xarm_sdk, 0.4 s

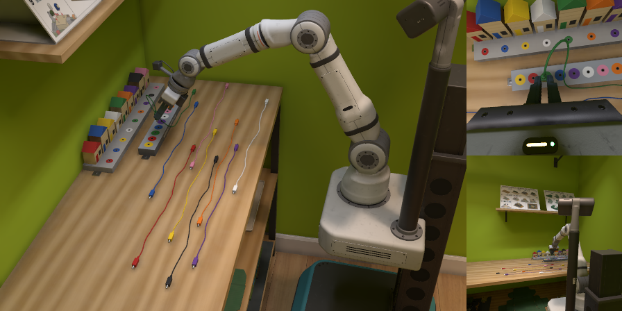R 724 7 100, 53 5 -84, 4 -100 -3, 10. Base. Camera 43 1519 1080, 23 -79 -57, -96 -27 -1
arm.set_servo_cartesian([724.3, 7.0, 99.8, -177.7, -32.4, 1.3])
arm.set_gripper_position(77)
base.move(0.0, 0.0, 0.0)

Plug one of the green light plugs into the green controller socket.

arm.set_servo_cartesian([735.6, 5.0, 67.1, -180.1, -35.0, 4.3])
arm.set_gripper_position(3)
